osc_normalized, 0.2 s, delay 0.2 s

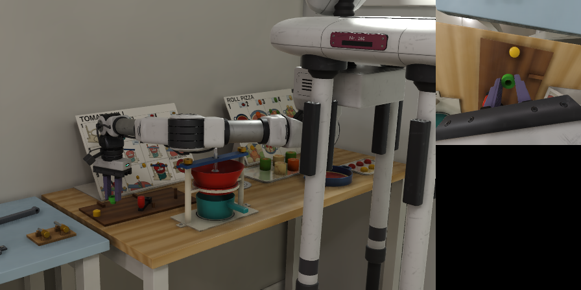R 737 328 60, 0 0 -100, 94 35 1, 27. Base. Camera -654 1184 622, 71 -66 -24, -68 -74 1

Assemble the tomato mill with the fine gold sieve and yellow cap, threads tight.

[-0.157, -0.170, 0.166, -0.003, 0.003, 0.339, 1.00, 0.000, 0.000, 0.000]
